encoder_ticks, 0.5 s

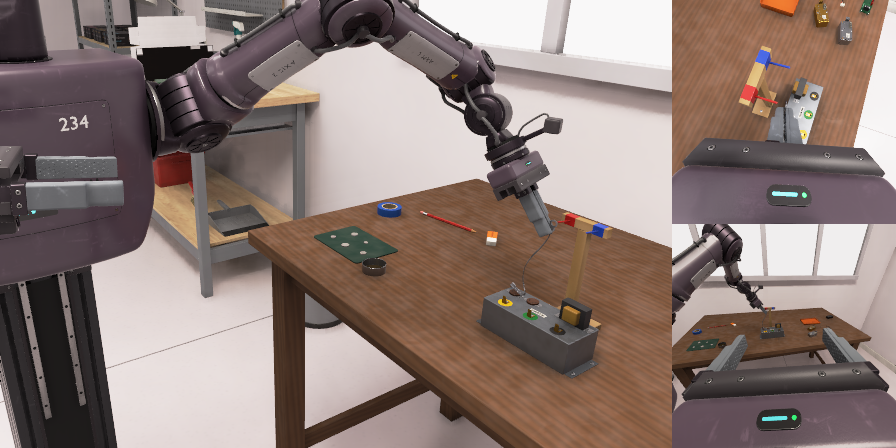R joints 28 26 5 144 -74 1 -99, 368 -3 377, 29 95 -7, 95 -29 10, 110. L joints 130 24 106 88 65 2 -15, 432 665 186, 57 12 -81, 19 -98 -2, 2. Torso joints 682. Camera 916 -171 555, -72 58 -38, 63 78 2
2363,2341,2102,3690,1208,2059,916,110,3529,2321,3255,3048,2791,2076,1882,2,682

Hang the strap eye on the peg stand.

2363,2341,2101,3689,1208,2058,916,110,3527,2323,3256,3044,2786,2072,1886,0,682
